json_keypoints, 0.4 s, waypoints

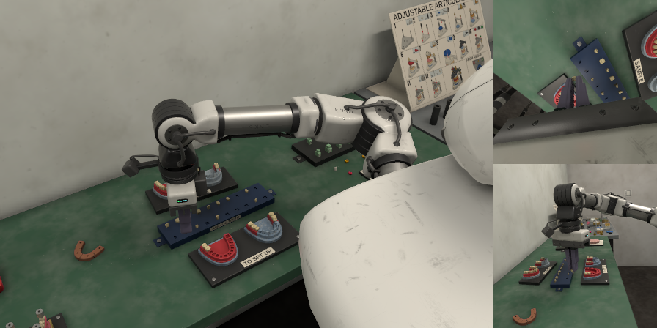R 636 219 62, 0 0 -100, 98 -19 0, 6. Base. Camera -19 338 689, 75 -28 -60, -36 -93 -1
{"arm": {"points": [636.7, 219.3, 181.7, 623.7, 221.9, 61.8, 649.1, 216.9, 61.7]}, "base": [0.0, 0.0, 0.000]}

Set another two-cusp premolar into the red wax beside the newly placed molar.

{"arm": {"points": [613.3, 205.6, 182.3, 604.3, 210.6, 62.4, 622.2, 201.1, 62.3]}, "base": [-0.3, -0.8, 0.000]}
